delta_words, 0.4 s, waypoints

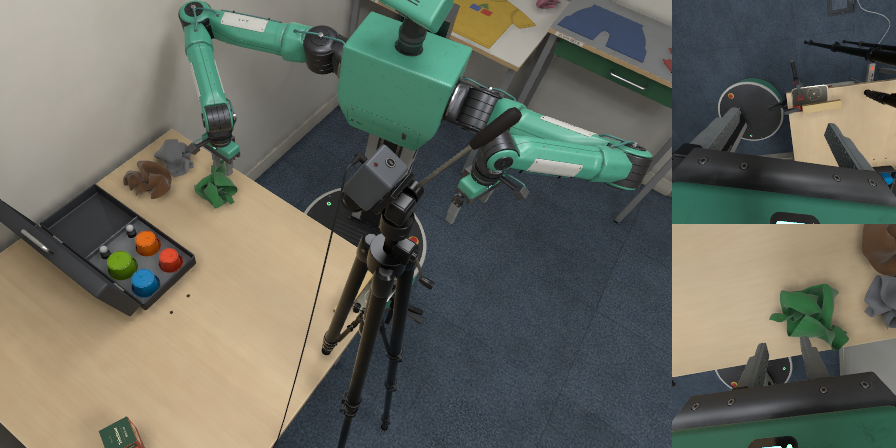R -222 1245 1081, 0 100 0, -80 0 60, 41. L 430 977 774, 0 100 1, -80 0 -61, 110. Base. Camera 1418, 9 81 58, 99 -11 0

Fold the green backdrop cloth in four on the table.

R right 7 down 27 near 4 cw 26 L right 0 tipaway 0 B500500500
